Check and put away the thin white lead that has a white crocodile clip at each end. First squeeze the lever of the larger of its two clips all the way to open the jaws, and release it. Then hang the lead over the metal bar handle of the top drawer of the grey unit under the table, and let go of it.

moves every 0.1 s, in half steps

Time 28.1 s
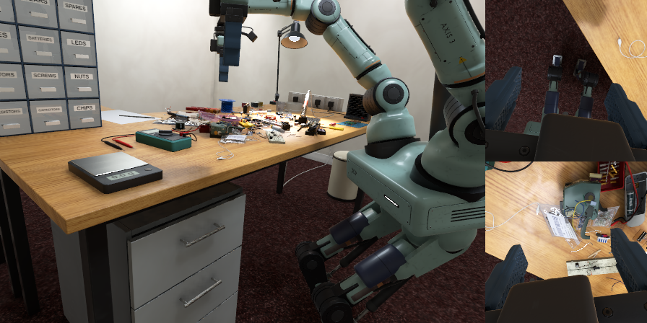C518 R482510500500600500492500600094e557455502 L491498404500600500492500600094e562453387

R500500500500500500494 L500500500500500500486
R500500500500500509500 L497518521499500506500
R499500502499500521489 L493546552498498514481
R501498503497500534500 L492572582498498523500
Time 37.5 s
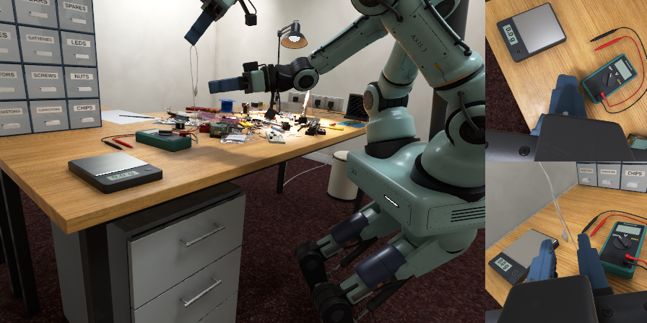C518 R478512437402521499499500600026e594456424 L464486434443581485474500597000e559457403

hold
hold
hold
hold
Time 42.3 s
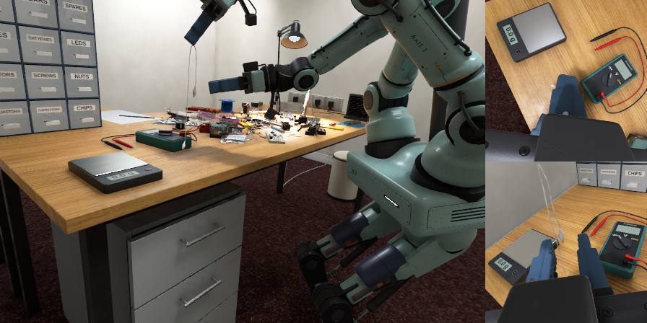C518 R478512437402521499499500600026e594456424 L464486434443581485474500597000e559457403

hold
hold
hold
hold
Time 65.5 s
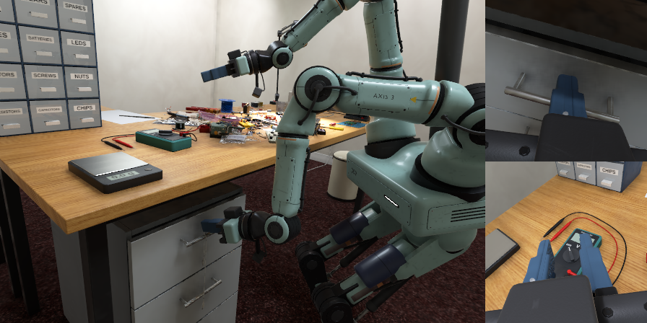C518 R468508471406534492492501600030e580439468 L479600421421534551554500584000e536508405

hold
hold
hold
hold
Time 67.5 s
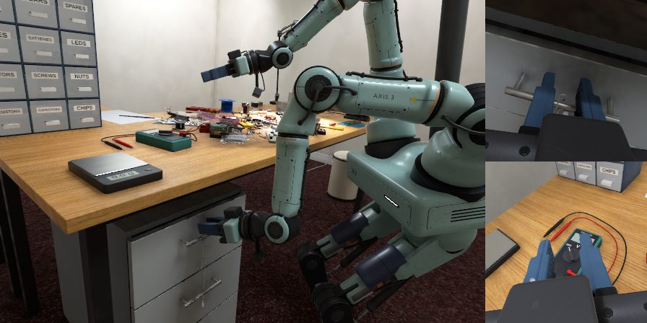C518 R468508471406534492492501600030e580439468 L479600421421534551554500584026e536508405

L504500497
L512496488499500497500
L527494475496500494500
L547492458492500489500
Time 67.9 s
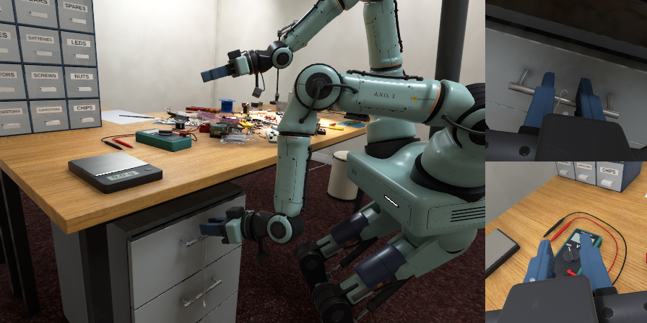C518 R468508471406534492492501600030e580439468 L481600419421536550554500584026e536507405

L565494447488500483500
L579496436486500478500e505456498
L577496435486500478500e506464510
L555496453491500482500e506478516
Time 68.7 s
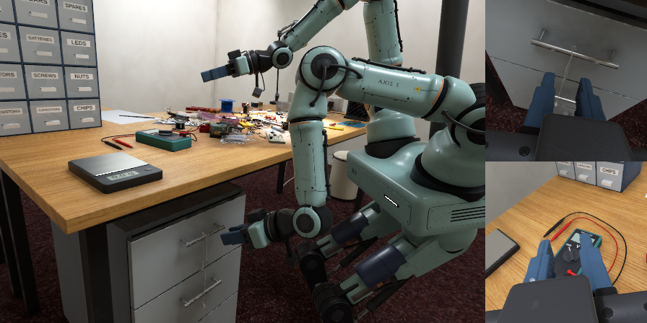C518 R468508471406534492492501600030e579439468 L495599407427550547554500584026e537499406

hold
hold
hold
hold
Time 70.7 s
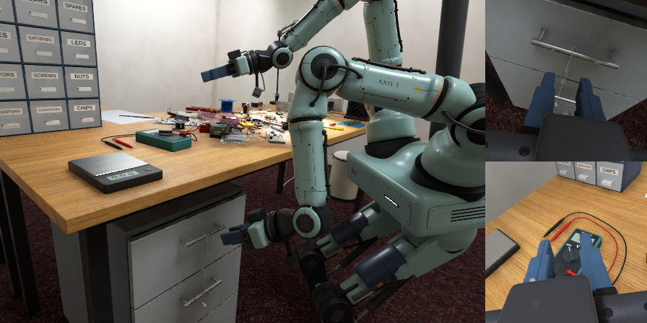C518 R468508471406534492492501600030e579439468 L495599407427550547554500584026e537499406

done
